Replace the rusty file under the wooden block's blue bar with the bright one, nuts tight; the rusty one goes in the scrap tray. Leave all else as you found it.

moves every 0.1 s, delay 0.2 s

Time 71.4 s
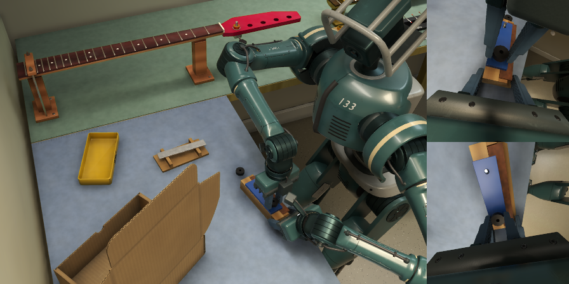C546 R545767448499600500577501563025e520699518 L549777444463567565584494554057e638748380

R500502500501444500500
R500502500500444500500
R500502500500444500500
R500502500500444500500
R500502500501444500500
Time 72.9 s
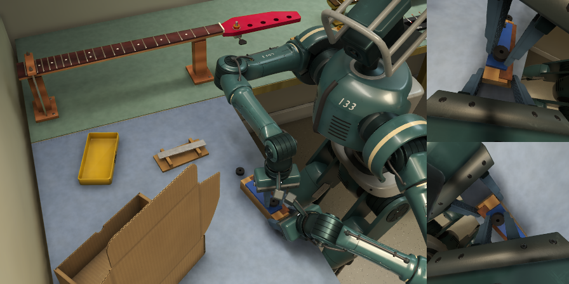C546 R545766448500600499401500484025e517710518 L549777444463567565584494554057e638748380

hold
hold
R498494502500502500500
R493488505500505500500
R480489513500509500500
R468494520501511500500
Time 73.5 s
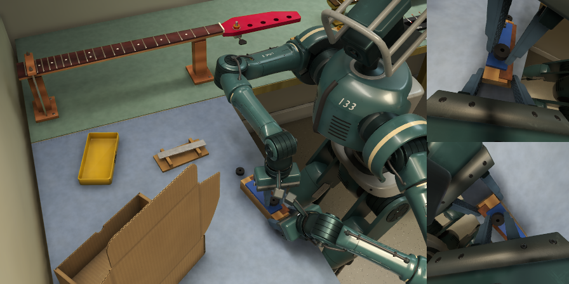C546 R545765449500600499401500485025e517709519 L549777444463567565584494554057e639748380

R459497526501512500500e485497534
R457499529500513500500e486497536
R456500529500513500500e487500538
R456502529500513500500e490501533
R461512526501513500500
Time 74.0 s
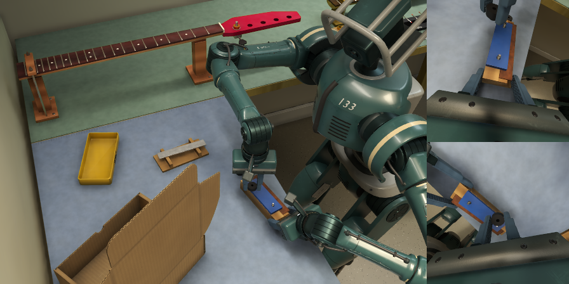C546 R529761459500600500400500505025e511707533 L549777444463567565584494554057e638749380

R467522521501513500500
R480531512500513500500
R493533505500512500500
R499528501500508501500
R500519500
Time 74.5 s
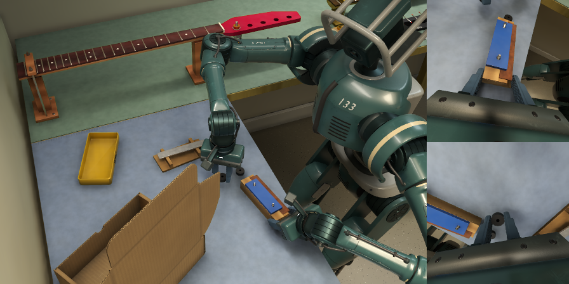C546 R511769471500600500404501529025e507711547 L549777444463567565584494554057e638749380

R500510499500501500500
R500504499500501500513
hold
R500501500
hold
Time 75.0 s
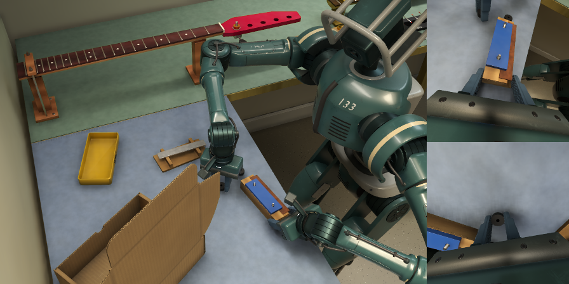C546 R510778471500600500407500536025e506716547 L549777444463567565584494554057e638749380

hold
hold
R500493500
R500484500500501500516
R501472499500507500500
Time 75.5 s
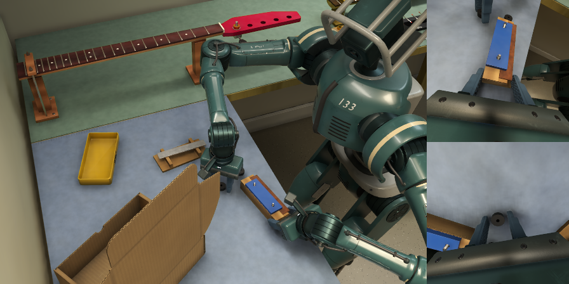C546 R511778472500600500407500536038e506716547 L549777444463567565584494554057e638749380

R504464497500513500500
R516464491500516500500
R529472485500517500500
R539485480500518500500
R543494478500518500500
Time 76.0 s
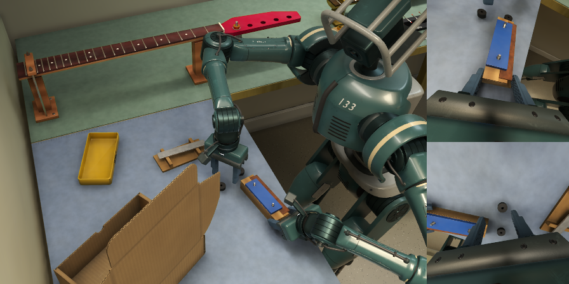C546 R515763469500600500415500553054e507709546 L549777444463567565584494554057e638749380

R543500479500517499500e510491472
R538500481500517499500
R528500486500517500500
R519500490500518500500
R509500495500521500500
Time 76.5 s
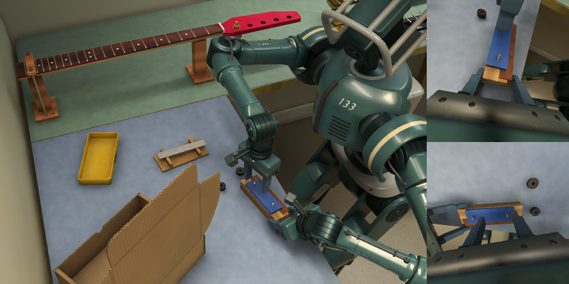C546 R536760459500600500436500577054e512703532 L549777444463567565584494554057e638749380

R503500498500527500500
R500500499499538500500
R500501500499548499500
R500501500500553499500
R499500500500554500500e504488500
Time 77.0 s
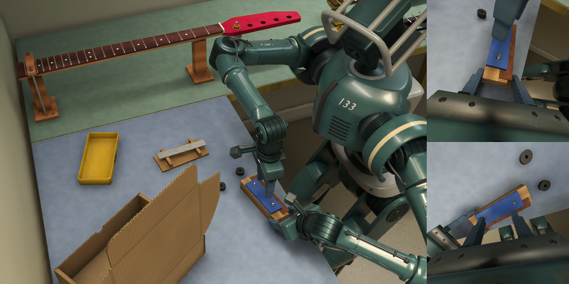C546 R540760457499600500484500599054e514701528 L549777444463567565584494554057e638748380

R499499500500554500500
R500500500500553500500
R500500499500543500500
R500500499500532500500
R500500500500517500500
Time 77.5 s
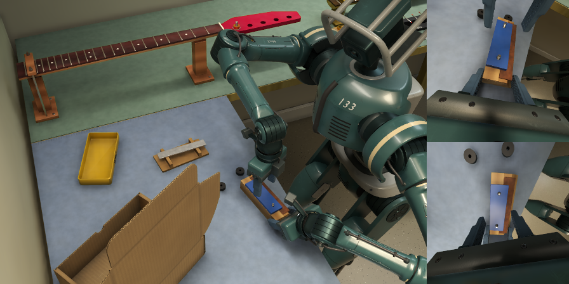C546 R540760457500600500571500570054e516696528 L549777444463567565584494554057e638749380

R500500500500506500500
hold
hold
R500506500500499500494
R500512501
R500517501
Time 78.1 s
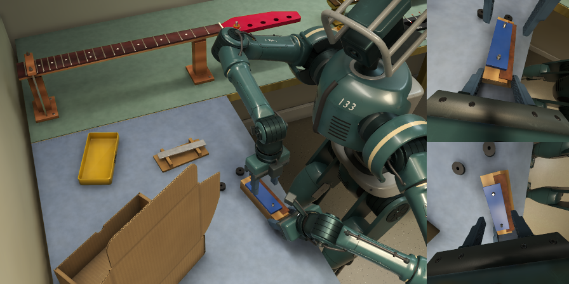C546 R540760457500600500585500553054e516694528 L549777444463567565584494554057e638749380

R500519500
R500517500
R500513500
R500507500
hold
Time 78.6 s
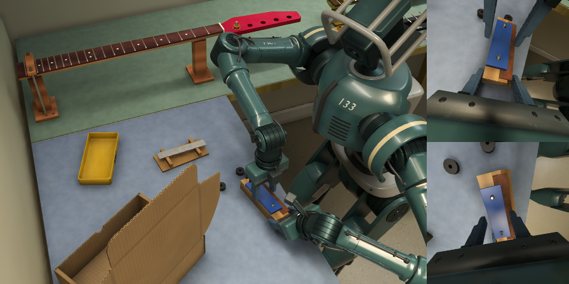C546 R540768457500600500584500554048e515698527 L549777444463567565584494554057e638749380

hold
R500500500500500500486
hold
hold
hold
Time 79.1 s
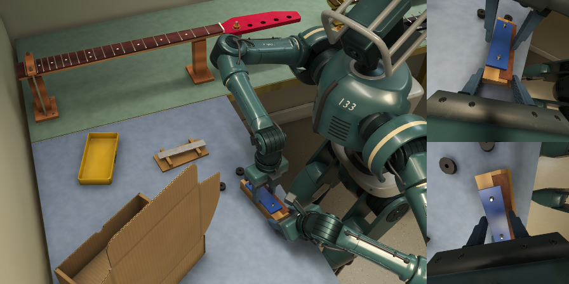C546 R540770457500600500584500554040e515699527 L549777444463567565584494554057e638749380

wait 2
R500493500
R499486500
R498479499
R493477496
R480481486
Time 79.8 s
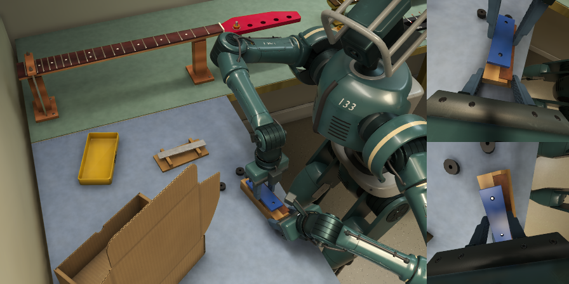C546 R540766457500600500584500554038e515698527 L549777444463567565584494554057e638749380

R466490477e505501489
R463509476
R470525481
R483537490
R494540496
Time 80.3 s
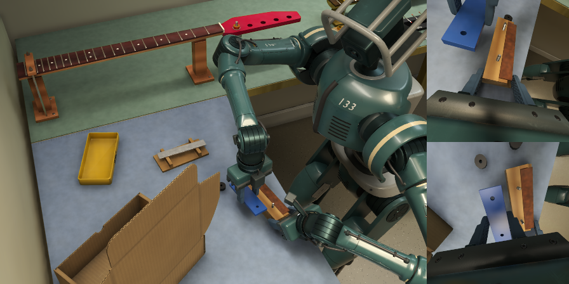C546 R527763449500600500584500554038e517697524 L549777444463567565584494554057e638749380

R499533499
R500521500500500500513
R500511500
hold
hold
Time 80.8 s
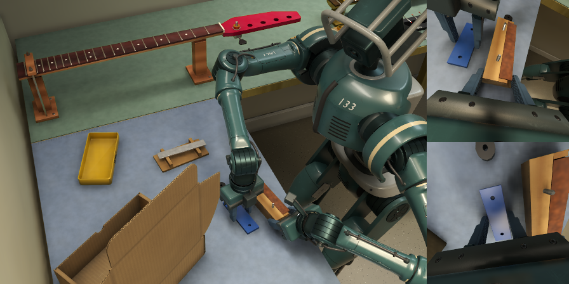C546 R524778447500600500584500554045e516707521 L549777444463567565584494554057e638749380

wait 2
R500491500499500501500
R500480500498500503477
R504467502495500507500
R511461507493500511500
R524470516492501513500
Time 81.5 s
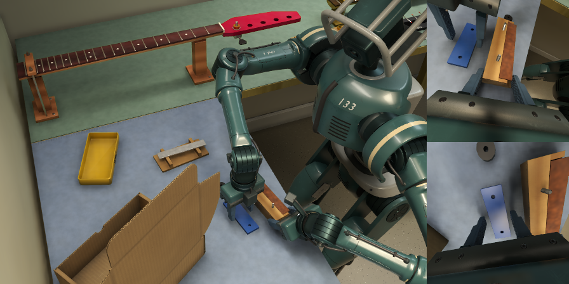C546 R524775447498600499584502554049e516705521 L549777444463567565584494554057e638749380

R536485523492501513500
R542495527492500513500
R540499526492500513500
R532500520492500512500e516475496
R521500513492500511500
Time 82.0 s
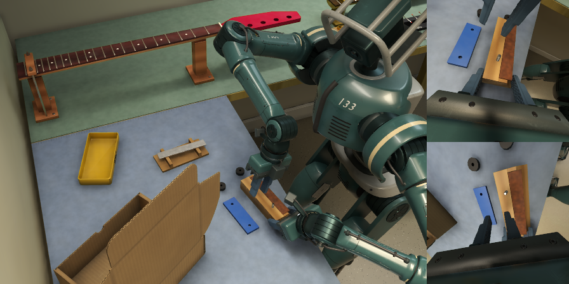C546 R537762456475596484581529551028e519688529 L549777444463567565584494554057e638749380

R509500506495500507500
hold
hold
R498506498
R496512497
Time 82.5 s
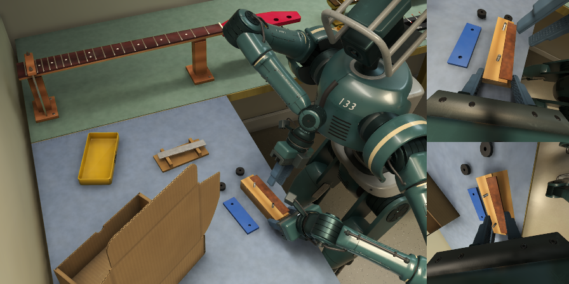C546 R547762462461588474575547547028e524680527 L549777444463567565584494554057e638748380

R495517496500500501500
R494518496
R495516497
R495512497
R496506498
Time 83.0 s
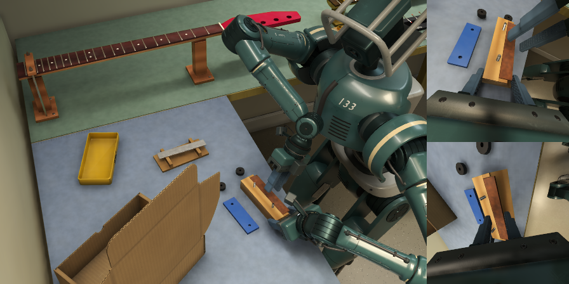C546 R545768461460588475574547547028e523683524 L549777444463567565584494554057e638748380

R497501498
R498497499
R499495499
R499494499
R499494499
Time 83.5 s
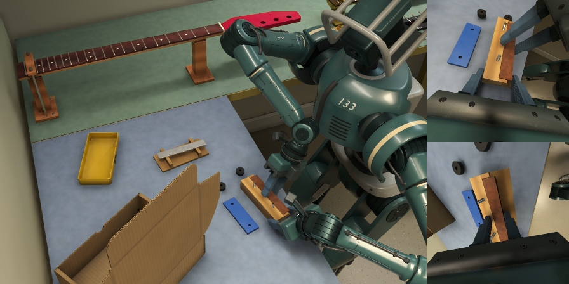C546 R543771460460588474574547547028e523685524 L549777444463567565584494554057e639748380

R498495499
R498496499500501500472
R500497500
R502497501
hold
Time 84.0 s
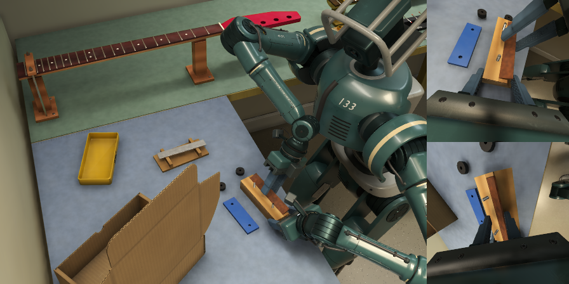C546 R543768459460588475575547547027e523684525 L549777444463567565584494554057e639748380

hold
hold
R500494500
R500486500
R500475500500501500500
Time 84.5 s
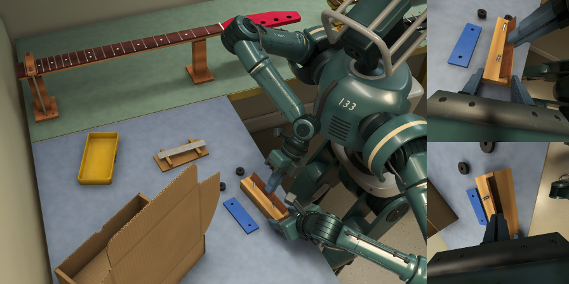C546 R543767460460588475575547547003e523684525 L549777444463567565584494554057e639748380

R496470501501502501500
R477479507501504502500
R457493513500506503500e491497527
R446502517500506503500e488501531
R444503518500506503500e488503530
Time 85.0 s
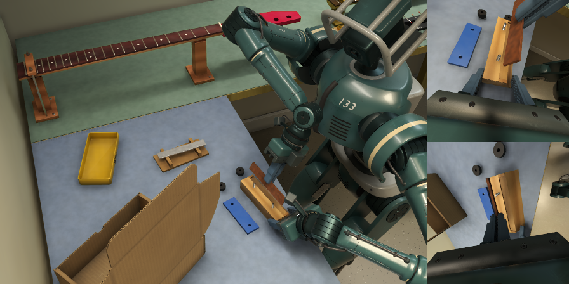C546 R540757461458588477575548545003e523679531 L549777444463567565584495554057e639748380

R445502517500507504500
R445502517499507504500
R446503517499506504500
R446503518500506504500
R447502517500507504500
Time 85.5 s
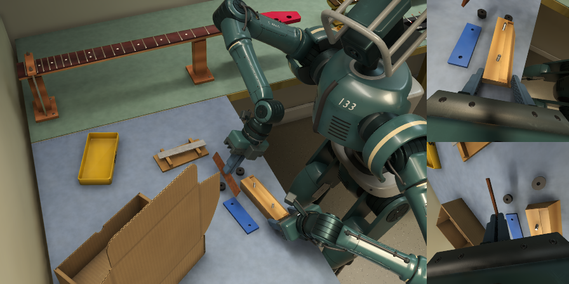C546 R511758470451585482577553535003e517681546 L549777444463567565584494554057e639748380

R446502517499507504500
R446503517499506504500e495508515
R446503517499506504500e496508512
R446502517499506504500e496509510
R446503518499506504500
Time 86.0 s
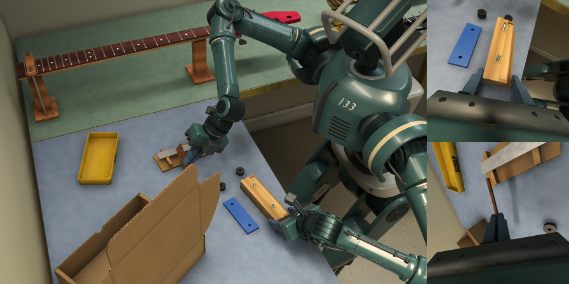C546 R483759479443581487577558526003e513686556 L549777444463567565584494554057e639748380

R446503517499506505500
R446502517499506505500
R447502517499506505500
R446502517498506505500
R446503516498506505500
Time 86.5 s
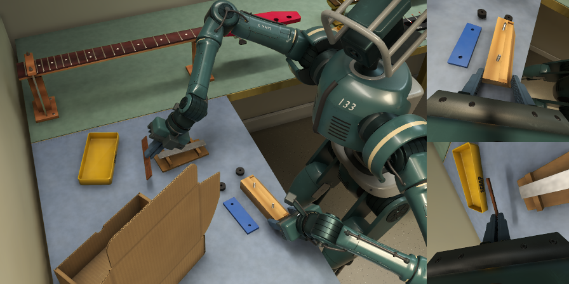C546 R454761488436577492575564516003e511692560 L549777444463567565584494554057e639749380

R447502516498505504500
R449502515498505505500e495516488
R452501514498505505500
R463501511498505505500
R475500507498505505500e497517492
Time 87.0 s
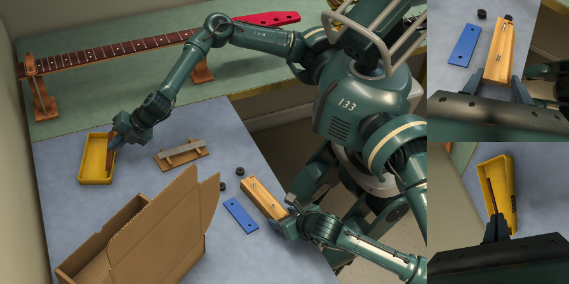C546 R429762497431572496572569507003e508701557 L549777444463567565584494554057e638748380

R488499502e498513498
R496500500e499505499
Re500500500
hold
R500501499
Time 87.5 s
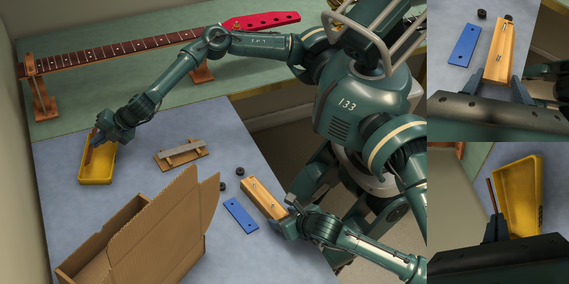C546 R414762501426567500567574500003e506708554 L549777444463567565584494554057e638748380

R500506497
R501514495
R501522495
R500527497
R500523499
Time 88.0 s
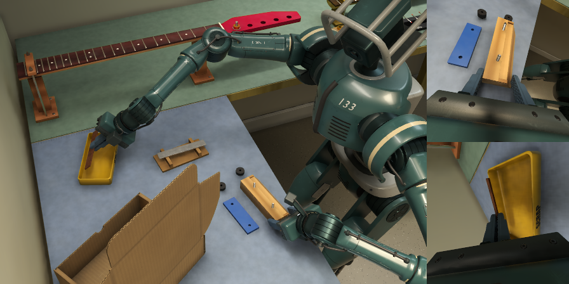C546 R414766500426567500567574500003e506710553 L549777444463567565584494554057e638749380

R500516499500500500511
R500508499
hold
hold
hold
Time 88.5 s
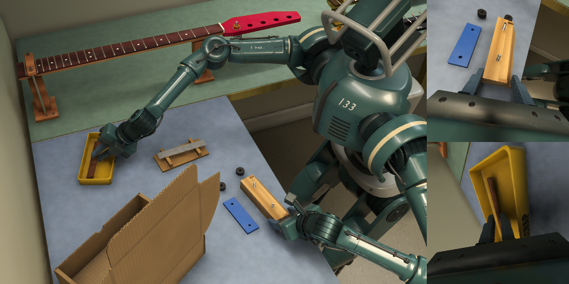C546 R414775499426567500567574500014e506715550 L549777444463567565584494554057e638749380

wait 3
R500501501
hold
hold
R503498500
R506495500
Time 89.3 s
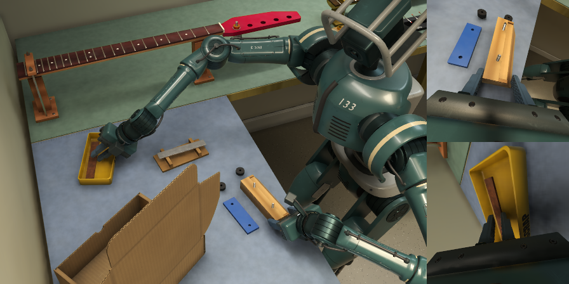C546 R414775499426567500567574500014e506715551 L549777444463567565584494554057e638749380

R507490500 L500503500499500500506
R506487500
R505480500498501499500
R507475500496503496535
R513476501493507493500
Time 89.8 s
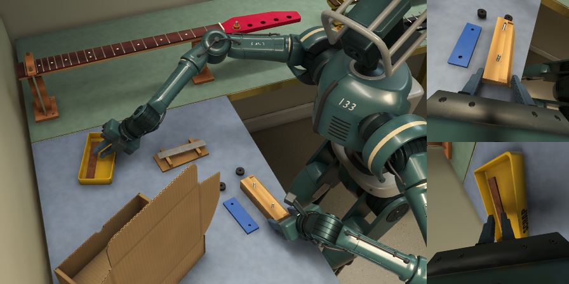C546 R417771500426567500567574500014e506712553 L549777444463567565584494554057e638749380

R519483502491510490500
R524492502490511489500
R527496502490512489500
R529499503491513489500
R529500503491513489500
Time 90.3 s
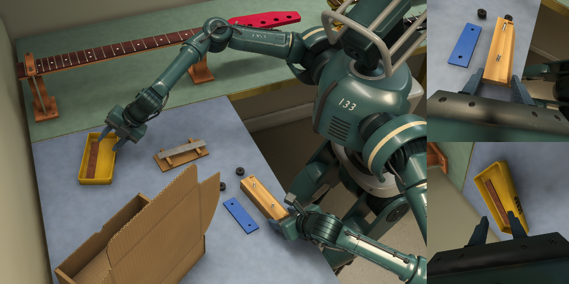C546 R427761501436577499576562479045e507705559 L549777444463567565584494554057e638749380

R529500503491513488500
R529500503492514488500
R529500502493514489500e502493507
R529500502494514489500
R529500503494514489500
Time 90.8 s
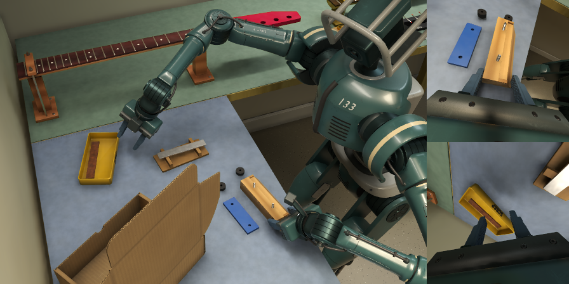C546 R442761502453588500578541452049e508702565 L549777444463567565584494554057e638749380

R529500503494515488500
R529500503495515488500
R529499502496515489500
R529499503496515489500
R529499503497515489500
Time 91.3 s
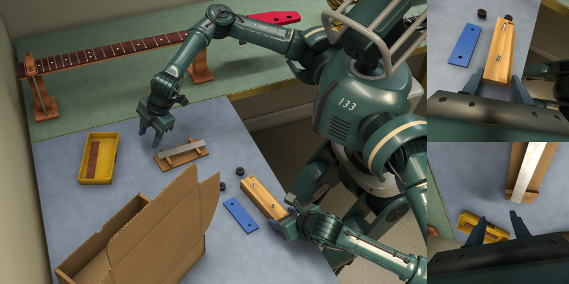C546 R458761503472596500568520429049e509700569 L549777444463567565584494554057e638748380

R530499503498516488500
R529499502498516488500
R526499502498516488500
R522499502499514490500e502496503
R513500501500509493500e501497500
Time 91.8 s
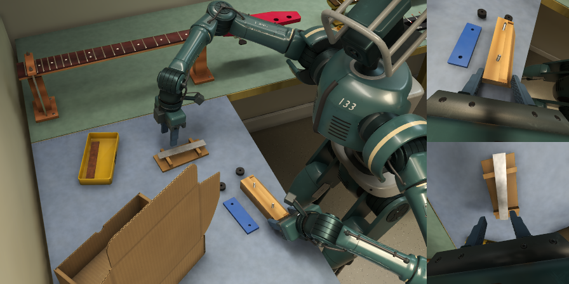C546 R473760505492600500547504412049e510699573 L549777444463567565584494554057e638749380

R504500500
hold
R500500500
R501501500500500500487
R503508500
R506516499500499500500
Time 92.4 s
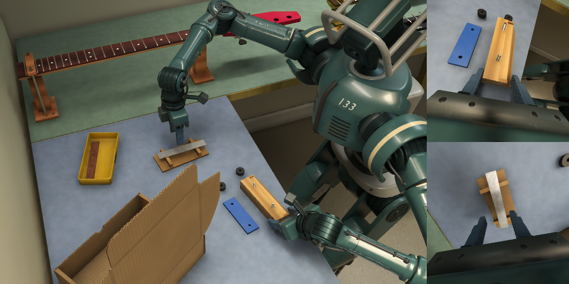C546 R478760505500600500537500407049e510699573 L549777444463567565584494554057e638749380

R507524499
R507528500
R504524500500499500500
R501517500
R500508500
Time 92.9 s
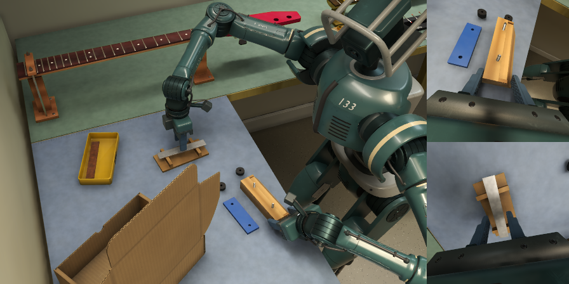C546 R480769505500600500538500408036e509702574 L549777444463567565584494554057e638749380

R500503500
hold
R500500500500500500484
hold
hold
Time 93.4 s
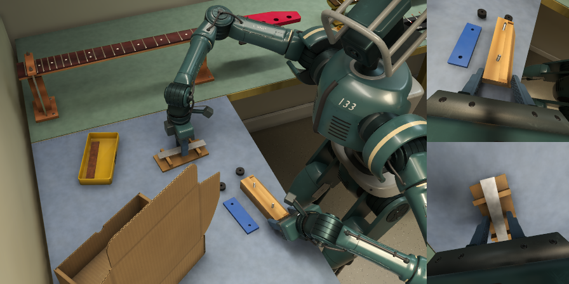C546 R481773505500600500539500408036e509704574 L549777444463567565584494554057e638749380

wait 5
R499500499
hold
hold
hold
R500493500
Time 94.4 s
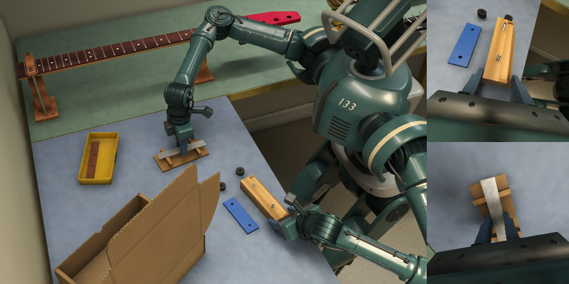C546 R481773505500600500539500408024e509704574 L549777444463567565584494554057e638749380

R502486499500499500500
R508481494500493501500
R515480490500486501500
R520484485499482502500
R523490484499481502500
R525494482499480502500
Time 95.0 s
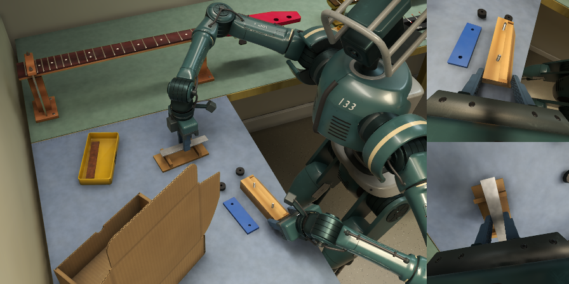C546 R484766503499600500548500412024e509701574 L549777444463567565584494554057e638749380

R526497482500480501500
R526498482500481501500e500494488
R526498482500481502500
R526498483499481502500
R526498482499481502500
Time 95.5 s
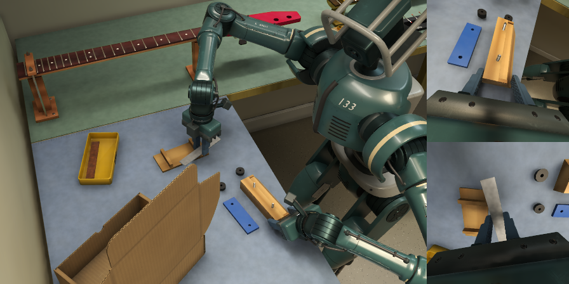C546 R497763494496600498576502435024e509698569 L549777444463567565584494554057e638749380

R526498482500481502500
R526498482500481502500
R526498483500481502500
R526498482500481502500
R526498482501481502500
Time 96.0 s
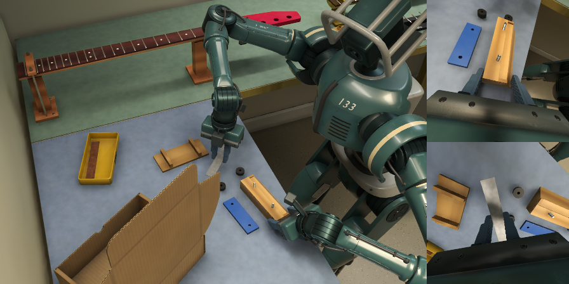C546 R511762485493600496593505465024e509696562 L549777444463567565584494554057e638749380

R525498482501481503500
R526498482500481503500
R526498482500481503500e505493477
R525498483501481502500
R526498483501481502500
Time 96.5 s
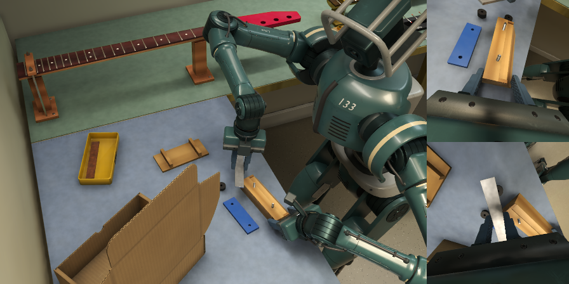C546 R525761475490599494599510499024e510695551 L549777444463567565584494554057e638749380

R526498482501481503500
R526499482501481503500
R525501482501481503500
R524504483501482503500
R518509488501486502500
